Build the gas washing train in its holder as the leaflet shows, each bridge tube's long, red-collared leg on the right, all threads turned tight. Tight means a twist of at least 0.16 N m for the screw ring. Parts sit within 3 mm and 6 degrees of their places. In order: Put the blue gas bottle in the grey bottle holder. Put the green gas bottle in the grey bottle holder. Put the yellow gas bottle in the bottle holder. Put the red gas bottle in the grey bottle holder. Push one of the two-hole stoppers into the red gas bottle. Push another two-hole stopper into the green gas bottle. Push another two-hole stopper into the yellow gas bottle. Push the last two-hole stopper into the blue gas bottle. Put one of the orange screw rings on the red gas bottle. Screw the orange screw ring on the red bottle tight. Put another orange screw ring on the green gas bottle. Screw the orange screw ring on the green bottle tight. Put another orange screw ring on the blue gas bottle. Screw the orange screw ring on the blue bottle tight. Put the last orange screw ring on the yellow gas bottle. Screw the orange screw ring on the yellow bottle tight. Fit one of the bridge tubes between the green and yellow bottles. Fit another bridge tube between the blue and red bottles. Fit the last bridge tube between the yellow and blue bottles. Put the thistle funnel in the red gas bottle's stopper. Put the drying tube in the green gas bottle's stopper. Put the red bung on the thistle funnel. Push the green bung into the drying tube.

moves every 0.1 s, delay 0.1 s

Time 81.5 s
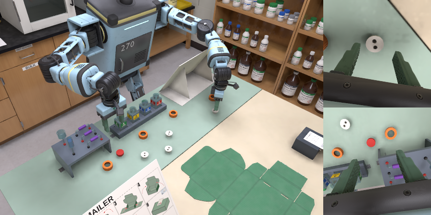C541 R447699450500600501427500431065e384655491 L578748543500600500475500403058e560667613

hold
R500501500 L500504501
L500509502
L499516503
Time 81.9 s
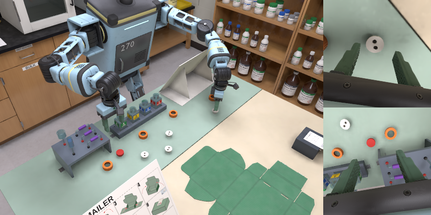C541 R447699450500600501427500431065e384655491 L578749544500600500475500403058e560667613

L499519502
L499517502
L500512501
L500506500
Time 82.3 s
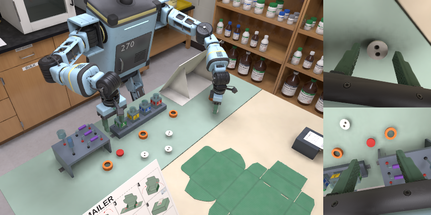C541 R447699450500600501427500431065e384655491 L578756545500600500475500403058e559671613

hold
L500501500
L500501500500501500460
L500501500500501500460
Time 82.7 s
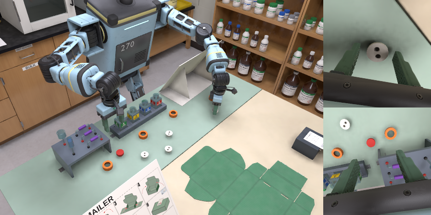C541 R447699450500600501427500431065e384655491 L578758545500600500475500403057e559672613

L500500499500500500460
L500500500500500500463
hold
hold
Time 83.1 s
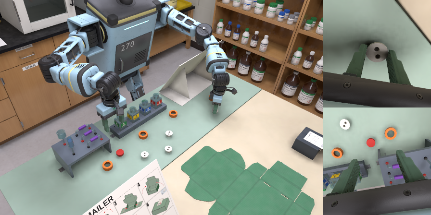C541 R447699450500600501427500431065e384655491 L578758545500600500474500403036e559673612

hold
L500493500
L498486500500499500500
L490475500500497500500
L481467502500496500500
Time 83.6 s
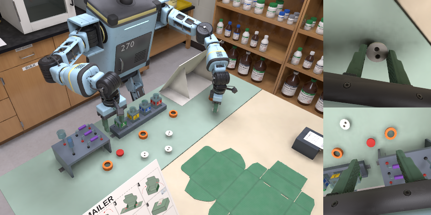C541 R447699450500600501427500431065e384655491 L578755544500600500475500403036e560671613

L469461503501493500500
L460459504501491500500
L455457504500490501500e503465505
L456457504500490501500
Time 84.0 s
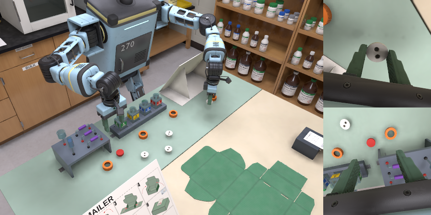C541 R447699450500600501427500431065e384655491 L565739545501600500484500401036e563658617

L456457504501490501500
L455458504501490501500
L454456504500490500500
L455458504500490500500
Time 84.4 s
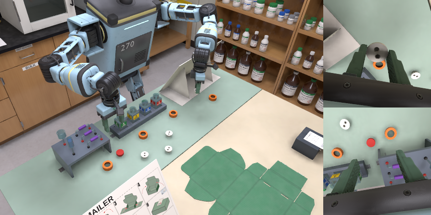C541 R447699450499600501427500431065e384655491 L546721546500600500499500400036e562645618

L453465504501490500500
L450475504501489501500e484477488
L448494505500488501500
L448513505500488500500
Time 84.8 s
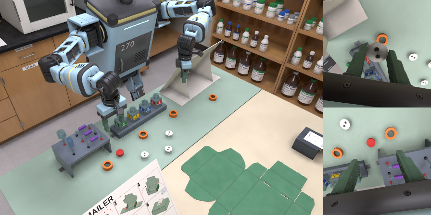C541 R447699450500600501427500431065e384655491 L526706548500600500515500401036e557633615

L450528504500489500500
L454535503500490501500
L459535504500491501500
L466530504500492501500
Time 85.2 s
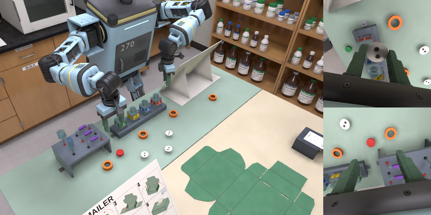C541 R447699450500600501427500431065e384655491 L504715549500600500531500405036e550635605

L476520502499494500500
L486512501500497500500
L493505501
hold
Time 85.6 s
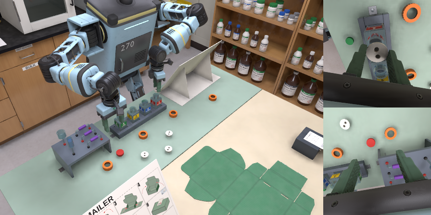C541 R447699450500600501427500431065e384655491 L493725550500600500539500408036e544639598

L500500500
hold
L501501500500499500500
L501506500e498499498
L500512500500498500500e497502497
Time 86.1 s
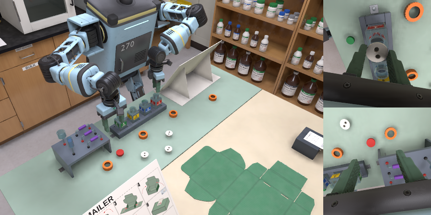C541 R447699450500600501427500431065e384655491 L493726550500600500540500408036e544640598

L500514500499497500500e498506497
L500513499
L500512500500499500500
L500509500
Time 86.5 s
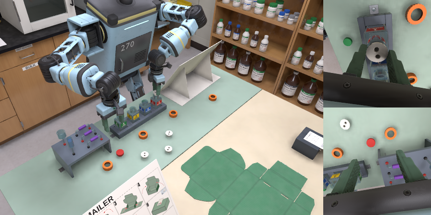C541 R447699450500600501427500431065e384655491 L493731550500600500542500409036e543642597

hold
hold
hold
hold
L501502500
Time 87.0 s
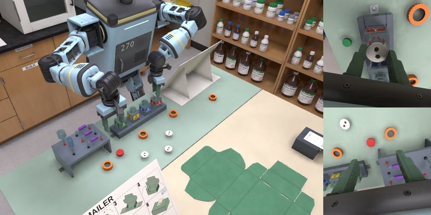C541 R447699450500600501427500431065e384655491 L493732550500600500543500410036e543643596

L501501500500500500510
L501501500500500500509
hold
L500499500
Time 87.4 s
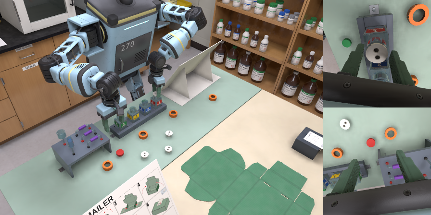C541 R447699450500600501427500431065e384655491 L493733550500600500543500410045e543643596

hold
L500495500
L500492500500500500473
L500494500
L500498500
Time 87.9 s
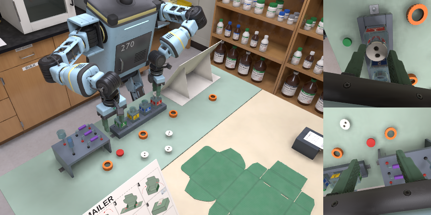C541 R447699450500600501427500431065e384655491 L493731550500600500543500410032e543642597

R500500500
L500501500
L500505500
L500509500
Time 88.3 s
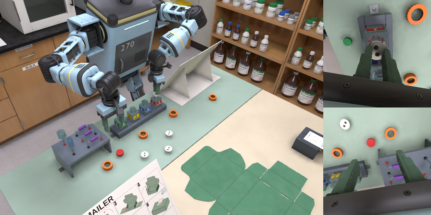C541 R447699450500600501427500431065e384655491 L493731550500600500543500410018e543641597

L500511500
L500515500
L500517500
L500516500
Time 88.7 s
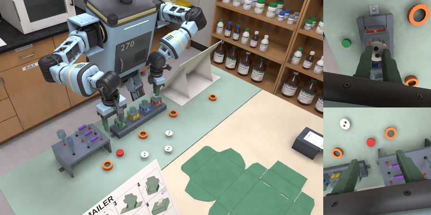C541 R447699450500600500427500431065e384655491 L493733550500600500543500410018e543643596

L500517500
hold
hold
hold
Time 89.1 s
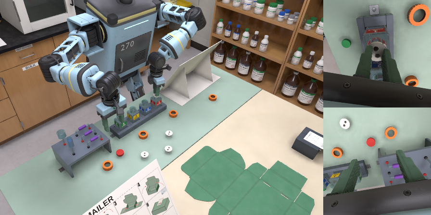C541 R447699450499600501427500431065e384655491 L493734550500600500543500410018e542644596

R505505499500500500493 L500511500
R509513501500499500500 L501503500
R518526504500497500500 L505487499
R525536507500495499500 L511469499500500500532
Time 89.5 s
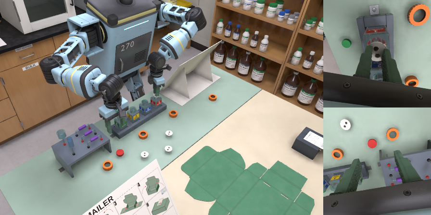C541 R449704450499600501428500431058e385656491 L493733550500600500543500410018e543644596

R531547510500494499500 L522456499
R534554511500493500500e526517497 L533454498
R536557512500493500500e530518498 L539455497e518476527
R536555511500493500500 L540455497
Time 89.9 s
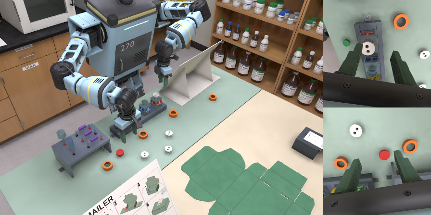C541 R463724455499600501435500424058e394663490 L504715549500600500543500410050e549635603

R532550510500494499500 L539454497500500499500
R527545509500495499500 L538458498
R519532506499496500500 L533466498
R512519504 L528478498
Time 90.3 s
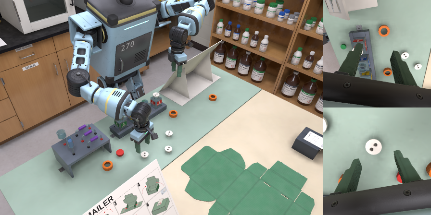C541 R476745459499600501442500419058e408672491 L520696549500600500543500410050e554627615

R505509502500499499500 L525494498
R501503500 L525511498
R500500499500500500500 L530528498
L534537498
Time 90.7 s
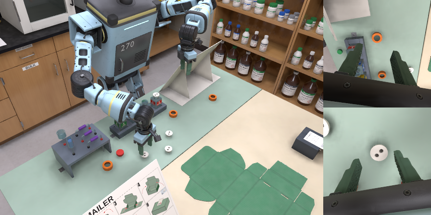C541 R478748460500600500443500418058e411675491 L532695548500600500543500410050e558628619

L534538498e510520504
L529533498e507517502
R499500500 L520523498e505513501
L513515499e503509500
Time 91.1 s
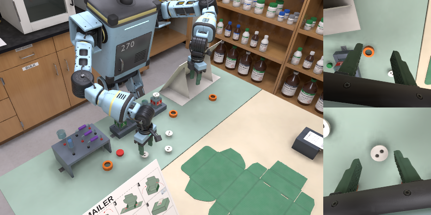C541 R478748459500600500443500418058e411675491 L545710548500600500543500410050e562636620

L506507499
hold
hold
hold
R499505500
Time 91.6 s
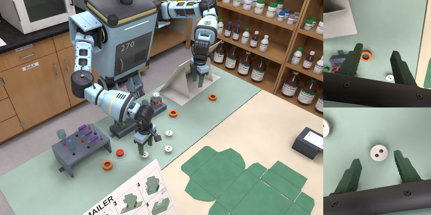C541 R478748459500600500443500418058e411675491 L548713547501600500543500410050e562639620

R498510501
R496517501
R495521501e500506502
R497519501
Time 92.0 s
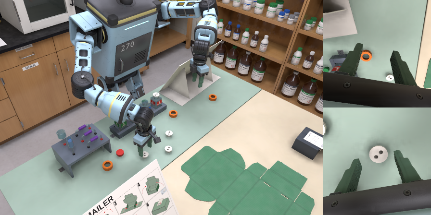C541 R477752460500600500443500418058e411677492 L548713548501600500543500410050e562639620

R499512500
R499508501
R500504500
hold
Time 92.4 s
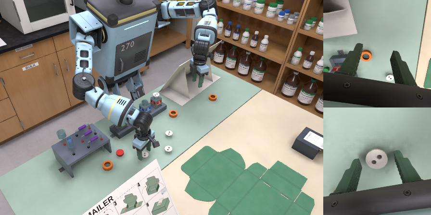C541 R476758460499600500443500418058e411679492 L547713547501600500543500410050e562639620

hold
R500500500500500500460
R500500500500500500460
R500500500500500500460
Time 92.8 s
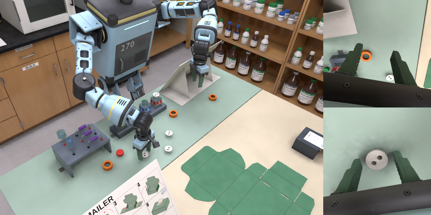C541 R476758460500600500443500418049e412679492 L547713547501600500543500410050e562639620

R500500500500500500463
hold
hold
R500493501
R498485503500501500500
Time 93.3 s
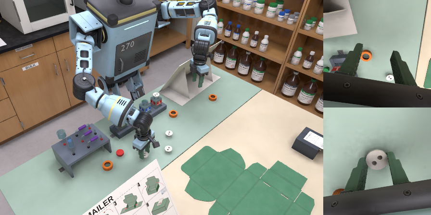C541 R476758460500600500443500418036e412679492 L547713547501600500543500410050e562639620

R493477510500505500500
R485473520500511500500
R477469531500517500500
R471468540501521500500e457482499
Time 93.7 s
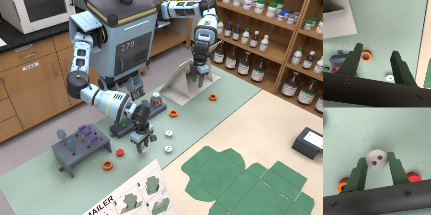C541 R473749464500600500436500423037e404675491 L548713547501600500543500410050e562639620

R468467546501524500500
R467466547501524500500
R467466547501524501500 L500500500
R468469545502524501500
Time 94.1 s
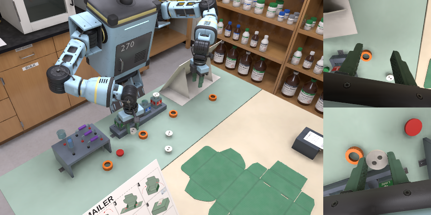C541 R460735482501600499415500448036e385668491 L547713547500600500543500410050e562639620

R471478541501522501500
R475488535501519500500
R483496525501513500500
R489500515501508500500
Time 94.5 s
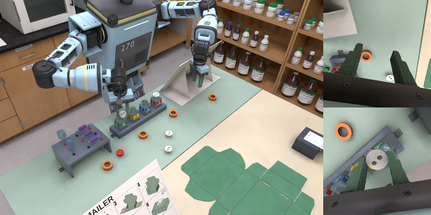C541 R448725499500600499403500477036e372664495 L547713548501600500543500410050e562639620

R495502507501504501500
hold
hold
hold
